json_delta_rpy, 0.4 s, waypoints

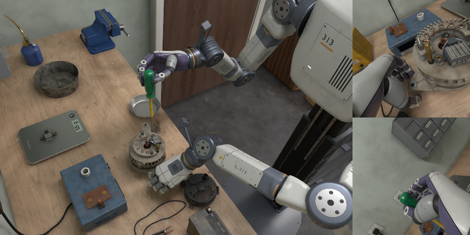R 555 -238 370, 81 59 -3, 59 -81 2, 19, tips 16 32 123, 21 67 125, 5 66 125, -12 65 123, -28 64 109. L 579 -115 52, 0 -28 -96, -100 1 0, 44, tips 15 -17 124, 21 -76 125, 4 -76 125, -12 -76 122, -28 -79 109. Base. Camera 833 280 914, -38 -52 -77, -85 53 6

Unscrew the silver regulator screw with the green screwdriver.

{"right": {"position": {"x": -1.2, "y": 3.7, "z": -5.7}, "rotation": {"roll": 0.0, "pitch": 0.0, "yaw": -4.6}, "grip": 0.05, "thumb": {"thumb_x": 1.9, "thumb_y": 25.0, "thumb_z": -10.1}, "index": {"index_x": -0.6, "index_y": -14.2, "index_z": -4.1}, "middle": {"middle_x": -0.1, "middle_y": -9.2, "middle_z": -3.5}, "ring": {"ring_x": -0.2, "ring_y": -3.1, "ring_z": -0.7}}, "left": {"thumb": {"thumb_x": -0.1, "thumb_y": 0.1, "thumb_z": 0.0}, "index": {"index_x": 0.0, "index_y": -0.1, "index_z": 0.0}, "middle": {"middle_x": 0.0, "middle_y": -0.7, "middle_z": 0.5}, "ring": {"ring_x": 0.0, "ring_y": -0.3, "ring_z": -0.1}, "little": {"little_x": 0.1, "little_y": 0.5, "little_z": 0.0}}, "base": {"forward": -0.5, "left": 0.0, "turn_left": 0.0}}
